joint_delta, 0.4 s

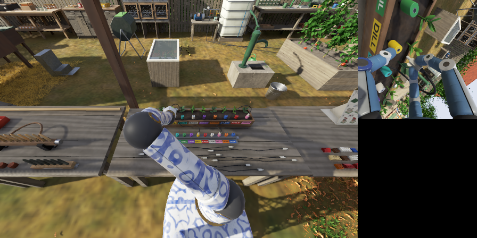R joints -68 49 -47 116 -1 -16 49, 612 210 180, 78 1 -62, 62 -4 78, 35, tips 0 -53 146, 13 -3 142, -11 -3 140. Torso joints 587. Base. Head 0 51. Camera 16 152 825, 63 0 -78, 0 -100 0

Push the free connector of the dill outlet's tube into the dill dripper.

R508536506486513485505497i479499488m520500489 B500500500 E500500
